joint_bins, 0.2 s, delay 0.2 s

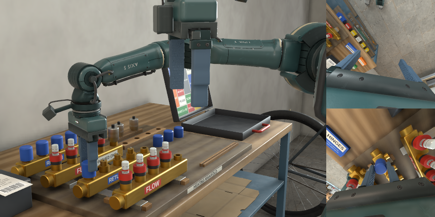R joints 95 16 -112 42 -71 80 1, 632 -190 106, 0 0 -100, 40 -92 0, 33. L joints 134 33 -119 74 -55 98 -146, 504 230 362, 0 0 -100, 0 100 0, 110. Torso joints 422. Base. Camera 660 817 480, -20 -95 -24, -98 20 0

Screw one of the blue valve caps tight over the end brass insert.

132 126 115 128 140 124 210 57 128 128 128 128 128 128 128 255 128 128 128 128
